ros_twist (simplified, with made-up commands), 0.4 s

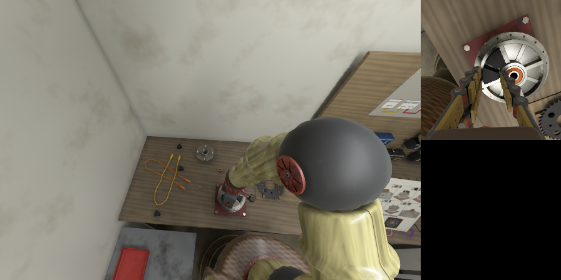R 291 208 121, -1 0 -100, 99 -10 -1, 32. Base. Camera 42 219 973, 53 20 -82, 35 -94 0

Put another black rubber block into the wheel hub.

twist: {linear: {x: 0.004, y: -0.003, z: 0.036}, angular: {x: 0.00, y: 0.00, z: 0.01}}
gripper: {position: 0.043}
cmd_vel: {linear: {x: 0.000, y: 0.000}, angular: {z: 0.000}}
